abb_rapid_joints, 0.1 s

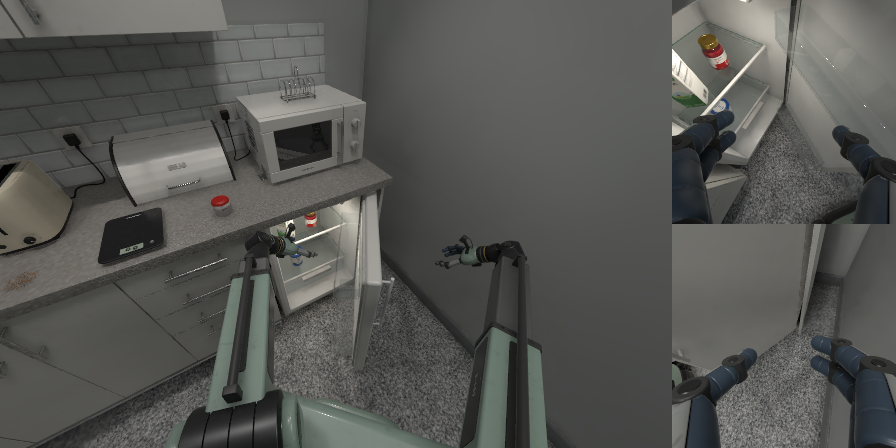R joints 19 80 265 47 -77 -2, 766 -237 716, 33 64 -69, 89 -46 0, 54, tips 0 -36 146, 12 35 147, -12 35 147. L joints 26 83 33 38 -55 30, 615 311 781, 66 -24 -71, -33 -94 1, 99, tips 0 59 145, 12 -58 147, -12 -58 147. Torso joints 498. Camera 41 22 1476, 72 19 -67, 26 -97 0
T_ROB_R: MoveAbsJ [19.4,79.8,264.8,47.0,-77.3,-2.1], vmax, fine, tool0;
T_ROB_R: g_MoveTo 54.2;
T_ROB_R: Set_thumb [0.0,-36.3,145.6];
T_ROB_R: Set_index [11.5,35.1,146.5];
T_ROB_R: Set_middle [-11.5,35.1,146.5];
T_ROB_L: MoveAbsJ [26.3,83.2,32.7,38.3,-55.4,29.9], vmax, fine, tool0;
T_ROB_L: g_MoveTo 99.4;
T_ROB_L: Set_thumb [0.0,58.8,145.2];
T_ROB_L: Set_index [11.5,-57.7,146.6];
T_ROB_L: Set_middle [-11.5,-57.7,146.6];
Set_torso [498.4];

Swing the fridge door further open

T_ROB_R: MoveAbsJ [19.3,79.4,265.7,47.0,-77.1,-2.3], vmax, fine, tool0;
T_ROB_R: g_MoveTo 54.9;
T_ROB_R: Set_thumb [0.0,-36.6,145.6];
T_ROB_R: Set_index [11.5,35.5,146.6];
T_ROB_R: Set_middle [-11.5,35.5,146.6];
T_ROB_L: MoveAbsJ [26.3,82.7,32.9,38.5,-55.0,29.5], vmax, fine, tool0;
T_ROB_L: g_MoveTo 99.8;
T_ROB_L: Set_thumb [0.0,59.0,145.2];
T_ROB_L: Set_index [11.5,-58.4,146.0];
T_ROB_L: Set_middle [-11.5,-58.4,146.0];
Set_torso [478.6];
